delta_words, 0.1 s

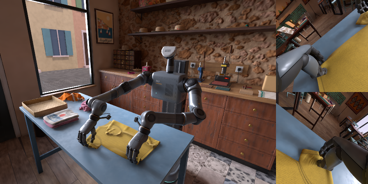R -281 545 717, 0 100 -1, -63 0 -78, 19, tips 17 29 123, 25 65 124, 6 63 124, -14 65 121. L -11 545 607, 0 100 0, 63 0 78, 17, tips 17 -29 123, 25 -63 125, 6 -62 125, -14 -63 121. Base. Camera 562, 1 30 95, 100 -2 0

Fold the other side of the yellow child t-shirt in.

R right 2 down 2 away 2 tipaway 0 close 7t500503500i500496500m500495500r500496500 L right 3 down 3 away 2 tipaway 0 close 8t500496500i500505500m500505500r500505500 B500500500
